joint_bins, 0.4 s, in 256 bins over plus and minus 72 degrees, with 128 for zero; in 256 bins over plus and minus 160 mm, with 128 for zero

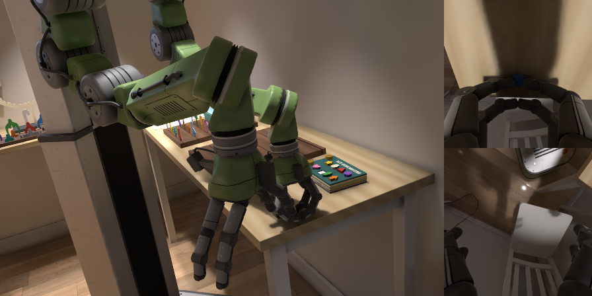R joints 27 -31 87 49 131 133 31, 415 -368 120, 0 0 -100, 29 96 0, 126, tips 19 -94 133, 18 94 134, -18 95 134, -18 -94 134. L joints -38 -14 59 44 31 -99 -68, 420 -75 -12, 7 -7 -99, 73 68 0, 11, tips 18 14 131, 18 -13 131, -18 -6 131, -18 7 131. Torso joints 732. Base. Camera 593 -839 454, -36 87 -34, 93 33 -16

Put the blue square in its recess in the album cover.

128 128 128 128 128 128 128 255 128 128 128 128 128 128 128 128 128 128 128 128 128 126 133 129 130 123 130 0 128 127 125 128 133 124 128 134 124 128 122 124 128 128 128 128
